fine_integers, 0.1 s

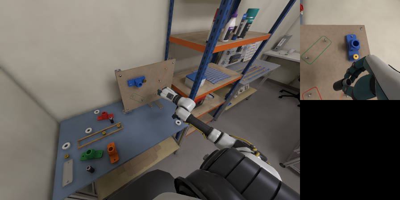R 531 -416 1080, 86 -27 -43, 48 72 50, 11, tips 16 34 125, 24 61 125, 6 59 126, -10 42 56, -22 42 51. Base. Head -30 42. Camera 64 -48 1544, 64 -37 -67, -50 -87 0
53126,-41565,107966,8789,18196,1785,1103,1575,3388,12477,2393,6052,12517,586,5930,12555,-1038,4247,5606,-2184,4188,5053,0,0,0,-5212,7321

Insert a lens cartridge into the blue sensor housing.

52162,-38252,110627,7616,17354,2654,0,1676,5371,11776,2245,5137,12212,533,4799,12003,-1059,4269,5582,-2144,4187,5045,-1,-11,-6,-5203,7322
